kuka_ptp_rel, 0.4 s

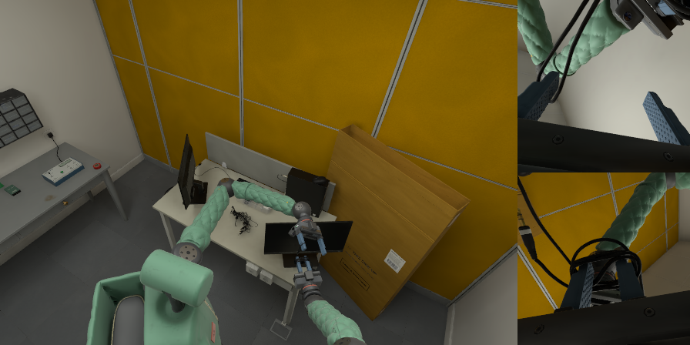R joints 136 12 -146 128 -72 -57 -174, 587 158 596, 9 100 2, -100 9 3, 27. L joints 68 63 -54 122 -22 44 -33, 618 133 705, -11 -99 0, 86 -9 -50, 100. Torso joints 827. Camera 199 -455 1793, 20 69 -69, 97 -25 3

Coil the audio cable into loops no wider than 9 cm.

R: GRIP(27.2)
L: PTP_REL {A1 2.62, A2 2.08, A3 -6.44, A4 0.82, A5 3.91, A6 -1.46, A7 21.24}
L: GRIP(104.4)
